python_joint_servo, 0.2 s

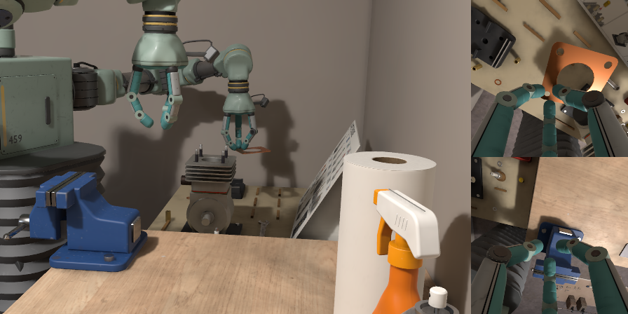R joints 123 18 -99 85 -98 116 -69, 481 -57 349, 0 0 -100, 11 -99 0, 22, tips 0 -19 146, 16 10 147, -16 10 146. L joints 91 92 -77 106 -132 125 -31, 339 552 194, 5 1 -100, 100 -1 5, 15, tips 0 13 147, 12 -9 147, -16 -9 147. Torso joints 294. Base. Camera 1046 -886 494, -44 88 -21, 89 45 3
right.servo_j([2.148, 0.315, -1.725, 1.490, -1.705, 2.022, -1.196])
right.gripper.move(0.022)
right.move_thumb(0.000, -0.019, 0.146)
right.move_index(0.016, 0.010, 0.147)
right.move_middle(-0.016, 0.010, 0.146)
left.servo_j([1.591, 1.614, -1.346, 1.845, -2.297, 2.189, -0.547])
left.gripper.move(0.015)
left.move_thumb(0.000, 0.013, 0.147)
left.move_index(0.012, -0.009, 0.147)
left.move_middle(-0.016, -0.009, 0.147)
torso.move(0.294)
base.move(0.000, 0.000, 0.000)

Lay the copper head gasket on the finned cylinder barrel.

right.move_middle(-0.017, 0.010, 0.146)
left.servo_j([1.645, 1.507, -1.256, 1.999, -2.357, 2.442, -0.566])
left.gripper.move(0.001)
left.move_thumb(0.000, -0.005, 0.137)
left.move_index(-0.009, 0.005, 0.132)
left.move_middle(0.005, 0.003, 0.134)
